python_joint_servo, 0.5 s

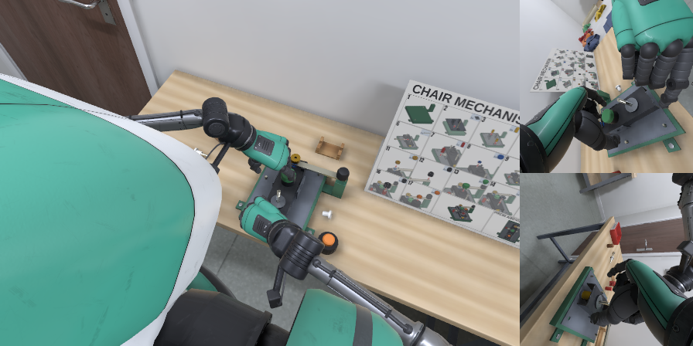R joints 30 53 -77 128 11 -37 -14, 334 -31 925, 61 1 -79, 0 100 1, 56, tips 15 -1 124, 15 96 125, 6 43 74, -10 40 66, -21 39 60. L joints 47 36 -69 100 65 -48 -34, 441 0 942, 22 -2 -97, -11 99 -4, 43, tips 15 -8 124, 15 -87 126, 7 -43 74, -10 -41 65, -22 -40 59. Torso joints 398. Base. Camera 9 -166 1664, 49 23 -84, 41 -91 -1
right.servo_j([0.522, 0.933, -1.336, 2.226, 0.192, -0.644, -0.242])
right.gripper.move(0.056)
right.move_thumb(0.015, -0.001, 0.124)
right.move_index(0.015, 0.096, 0.125)
right.move_middle(0.006, 0.043, 0.074)
right.move_ring(-0.010, 0.040, 0.066)
right.move_little(-0.021, 0.039, 0.060)
left.servo_j([0.824, 0.636, -1.211, 1.740, 1.136, -0.833, -0.596])
left.gripper.move(0.043)
left.move_thumb(0.015, -0.008, 0.124)
left.move_index(0.015, -0.087, 0.126)
left.move_middle(0.007, -0.043, 0.074)
left.move_ring(-0.010, -0.041, 0.065)
left.move_little(-0.022, -0.040, 0.059)
torso.move(0.398)
base.move(0.000, 0.000, 0.000)

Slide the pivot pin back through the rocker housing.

right.servo_j([0.543, 0.952, -1.326, 2.286, 0.224, -0.690, -0.244])
right.move_middle(0.007, 0.043, 0.073)
right.move_ring(-0.010, 0.040, 0.065)
right.move_little(-0.022, 0.040, 0.059)
left.servo_j([0.632, 0.938, -1.042, 1.831, 1.163, -0.619, -0.314])
left.gripper.move(0.017)
left.move_thumb(0.016, -0.029, 0.122)
left.move_index(0.016, -0.065, 0.124)
left.move_middle(0.007, -0.044, 0.074)
left.move_little(-0.021, -0.040, 0.058)
